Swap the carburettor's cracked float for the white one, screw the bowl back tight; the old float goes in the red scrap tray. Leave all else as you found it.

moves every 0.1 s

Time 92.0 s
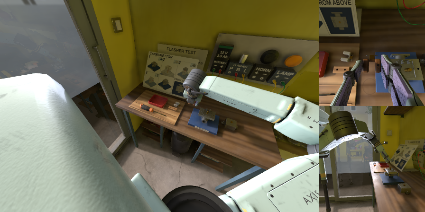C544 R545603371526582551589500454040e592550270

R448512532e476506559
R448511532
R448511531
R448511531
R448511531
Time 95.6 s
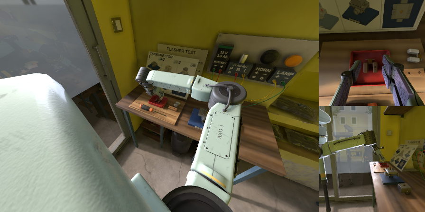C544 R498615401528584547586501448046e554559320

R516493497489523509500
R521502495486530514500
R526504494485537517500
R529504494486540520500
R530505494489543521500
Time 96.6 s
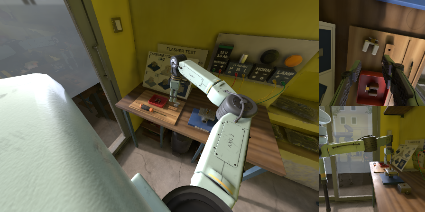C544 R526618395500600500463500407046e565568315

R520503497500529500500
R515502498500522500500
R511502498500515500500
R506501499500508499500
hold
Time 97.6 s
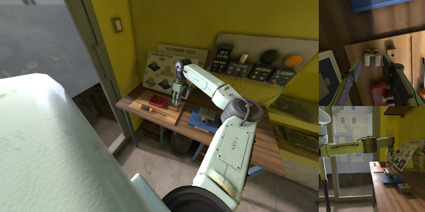C544 R532624394500600500438500422046e569569312

R500520500
R500518499
R500514500
R500507500
R500503500
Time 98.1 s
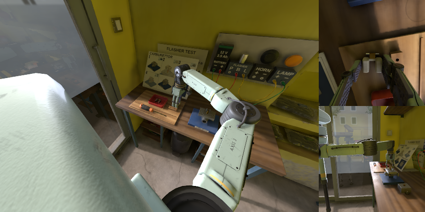C544 R532630394500600500438500421046e569573312

hold
R500500500
R500500500500500500489
hold
hold
hold
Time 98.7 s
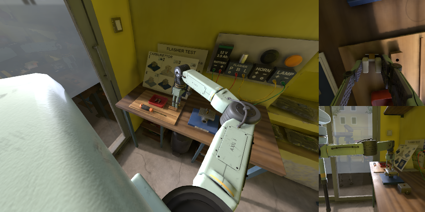C544 R532631394500600500438500421041e569573312

hold
hold
R500497500500500500493
R501485499500500500504
R502470498e500489499
R503461496
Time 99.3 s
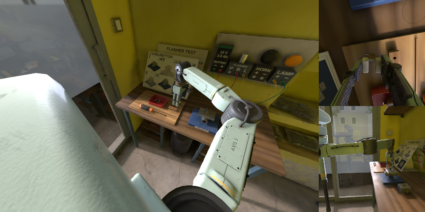C544 R532624394500600500438501421040e569571312

R505461495500497500500
R509469491500488500500
R514480487499478500500
R520487481499467500500
R525490477499458500500
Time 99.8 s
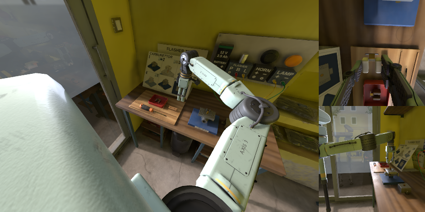C544 R538610388500600500464500407040e574565306

R528490473500451500500
R530490472500449500500e523490470
R530490472499448500500e521490469
R528491474499451500500e517488471
R525492477499456500500e514487472
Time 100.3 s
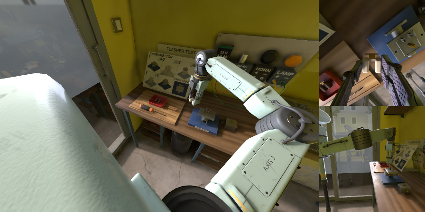C544 R553605374500600500551500414040e585561291

R523493479500461500500
R520495480500467500500
R520498480500473500500
R522502480499484500500
R522506480499492500500e510498476
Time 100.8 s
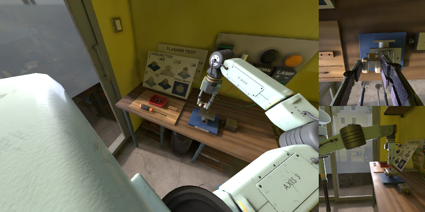C544 R564603363500600501588500452040e592560278

R519508483e507491477
R513506487e505492481
R507503493
hold
hold
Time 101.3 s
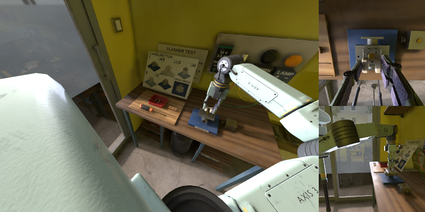C544 R570606357500600500589500454040e594558271

R500500500
R500501500
R501506500
R501511500
R501512500
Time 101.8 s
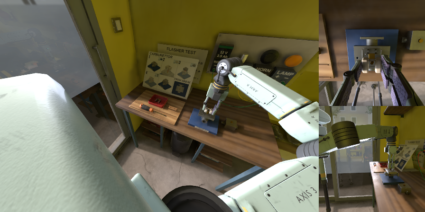C544 R570609357500600500589500454040e594559271

R500511501
R500509501
R500508500
R500505499
hold
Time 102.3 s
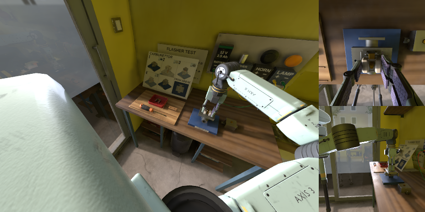C544 R570613357500600500589500454040e595561271

hold
R500500500
R500500500500500500511
hold
hold
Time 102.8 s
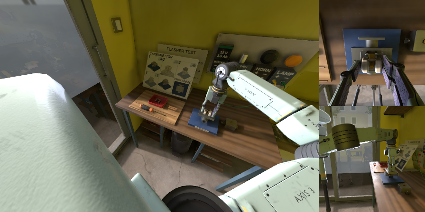C544 R570613357500600500589500454051e595561271

hold
R500498500
R500486500
R502473499501500499524
R512469493506500496500
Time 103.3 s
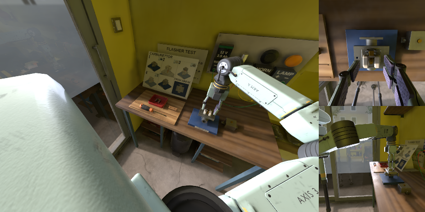C544 R571606357501600501589500454054e594558271

R525475486512501494500
R537487478518501491500
R543499475521500490500
R544506474522500489500
R543510475523500488500e504533425
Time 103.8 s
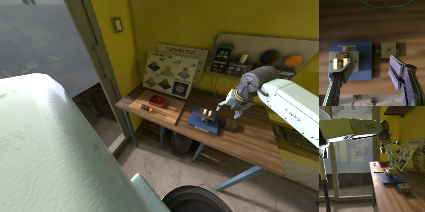C544 R591602345518592535588500453076e599560241

R537520478523500488500
R528530482522500488500
R517537488520500489500
R509537492517500491500
R504531496513500494500
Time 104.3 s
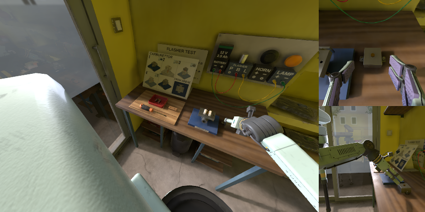C544 R602618338534569564589500454076e595584212

R502523497509500496500
R501512499504500498500
hold
R500501500
hold
R500501501
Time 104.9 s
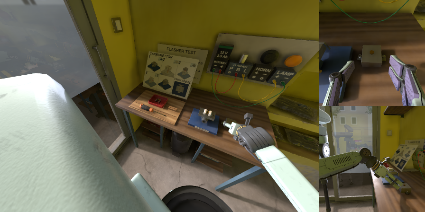C544 R602623338535565568589500454076e592593207

R503506507
R506512513
R508515515
R508514514
R506512512
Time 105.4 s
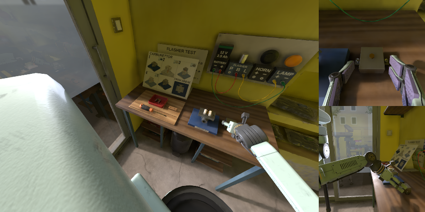C544 R606629344535565568589500454076e594597212

R505509510
hold
R501502502
R500500500
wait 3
R500500500501500500460
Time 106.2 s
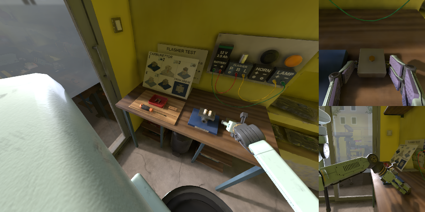C544 R607631346535565568589500454076e594598215

R500500500501500500460
R500500500500500500460
R500500500500500500460
R500500500500500500460
R500500500500500500490
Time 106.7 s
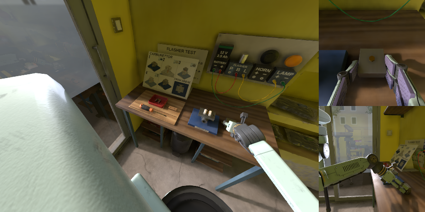C544 R607631346535564568589500454056e594599215

R500500500500500500490
R500500500500500500490
R500492500
R500478500e504483501
R500464500
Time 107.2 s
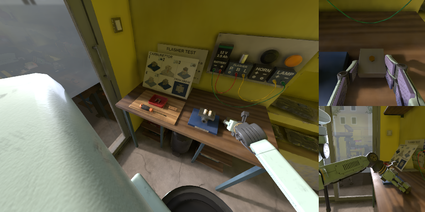C544 R606627346535564568589500454056e595596215

R500455500
R497452500
R493451502
R483459504
R469473507
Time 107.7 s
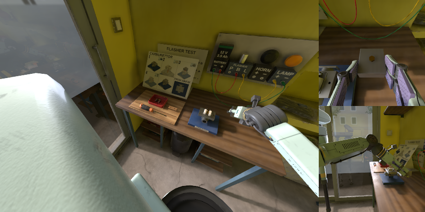C544 R603603347535564568589500454056e597581218

R458486510e506484521
R455496510
R454500510
R456502510
R461501509
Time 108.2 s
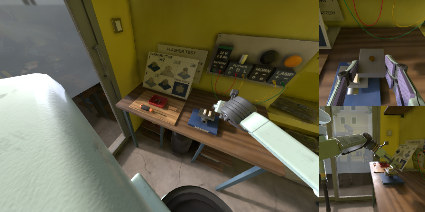C544 R581601352536564568588500453056e600576231

R468503507
R477505505
R483508503500499500500
R491507502
R496504501
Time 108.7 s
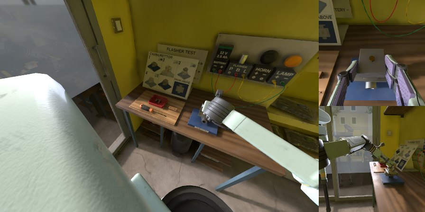C544 R569604354535564568589500454056e601576240

hold
hold
hold
R500505500
R499510500
R499512500
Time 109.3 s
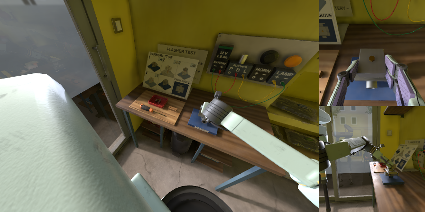C544 R569606354535564568589500454056e601577241

R500511500e500502500
R501509500500501500500
R500507500
R499506500500500500500
R500506500
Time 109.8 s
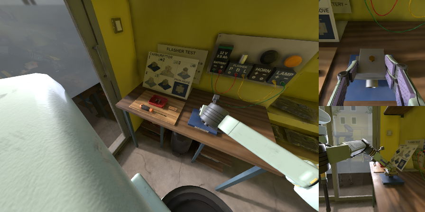C544 R569611355536564568589500454056e601579241

hold
hold
R500501500
hold
R500501500500500500520
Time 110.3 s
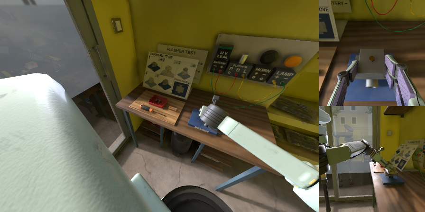C544 R569611355535564568589500454056e601579241

hold
hold
hold
hold
hold
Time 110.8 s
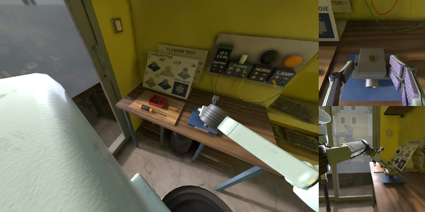C544 R569612355535564568589500454076e601580240

R499495498
R497484493
R491474490499499500474
R481471493496495499500
R470478500493489498500
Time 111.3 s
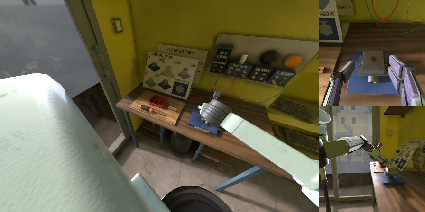C544 R565603352534565568590499456071e601574241

R459490510489482496500
R452500518486478495500
R449503521485477495500
R447503521485476496500
R448503520486476496500
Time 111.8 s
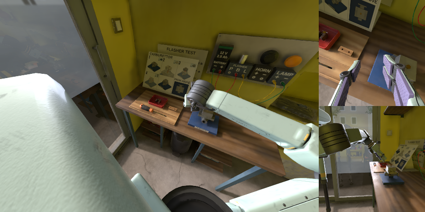C544 R541601360516579560599485494050e597562262

R449503520486476496500
R449503519486477496500
R449503519485477496500
R450503519486477495500
R450503520486477495500
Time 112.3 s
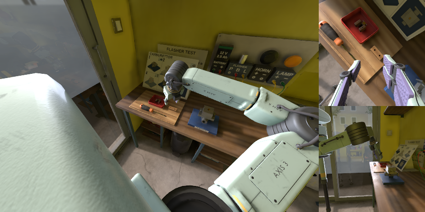C544 R514603370501592540590482539050e584556290

R450502519486477496500
R450502519486477496500
R449503519486476496500
R451504519486477496500
R451505519486477496500e439508541
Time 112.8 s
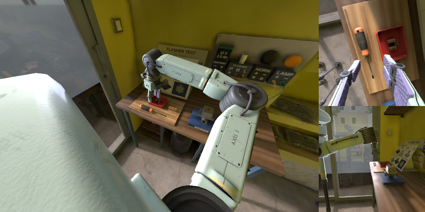C544 R488604380497599513564492576050e559555316

R457510516488480496500e443511533
R472523510493487497500
R486530506497494498500
R496527503
R500519501
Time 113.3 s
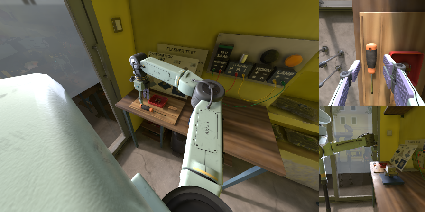C544 R474614386500600499546500589050e542561326

R501509500
hold
hold
hold
hold
R502511498500498500500
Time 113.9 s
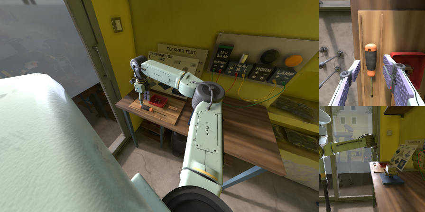C544 R474617386500600500546500589050e542563326

R504522496500497500500
R504526496
R502523498500499500500
R501520499
R501516500
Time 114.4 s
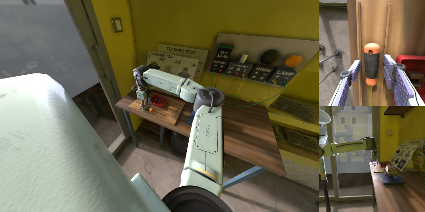C544 R476629384500600500544500590050e545568326

R500509500
hold
hold
hold
R500499500500500500475
hold
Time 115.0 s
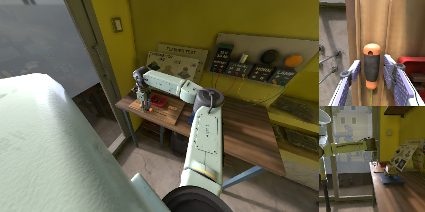C544 R476630384500600500544500590049e545569326

hold
hold
hold
hold
hold
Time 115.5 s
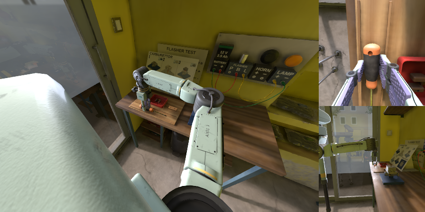C544 R476630384500600500544500590033e545569326

hold
R501493500
R501479500
R502466502502500503500
R505460506504500508500
R510464512506500514500
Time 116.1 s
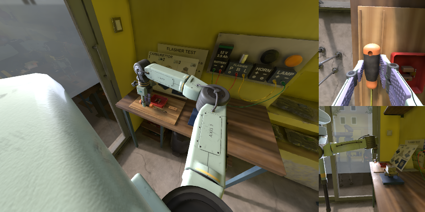C544 R477618385495600503544499590033e548564324

R513472516508500519500
R516477518511501522500
R517479519512501523500
R517479519511501523500
R516479519511501523500
